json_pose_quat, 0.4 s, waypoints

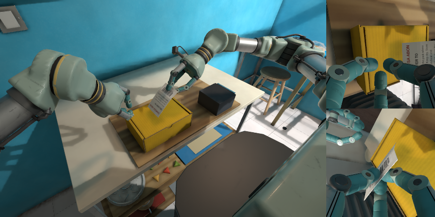R 474 -57 186, -1 86 -50, 1 -50 -87, 0, tips 0 -9 147, 6 4 146, -6 3 147. L 480 113 173, 29 -49 -82, 42 -71 57, 10, tips 0 13 146, 11 -6 147, -11 -6 147. Base. Camera 110 213 503, 62 -40 -67, -56 -83 -3
{"right": {"position": [0.474, -0.057, 0.186], "rotation": [0.499, -0.867, -0.006, 0.004], "gripper": 0.000, "thumb": [0.000, -0.009, 0.147], "index": [0.006, 0.004, 0.146], "middle": [-0.006, 0.003, 0.147]}, "left": {"position": [0.480, 0.113, 0.173], "rotation": [0.289, 0.920, 0.252, 0.079], "gripper": 0.010, "thumb": [0.000, 0.013, 0.146], "index": [0.011, -0.006, 0.147], "middle": [-0.011, -0.006, 0.147]}, "base": [0.000, 0.000, 0.000]}

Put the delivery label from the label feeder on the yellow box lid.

{"right": {"position": [0.478, -0.026, 0.185], "rotation": [0.499, -0.866, -0.002, 0.002], "thumb": [0.000, -0.005, 0.145], "index": [0.002, 0.001, 0.144], "middle": [0.000, 0.000, 0.143]}, "left": {"index": [0.011, -0.007, 0.147], "middle": [-0.012, -0.006, 0.146]}}
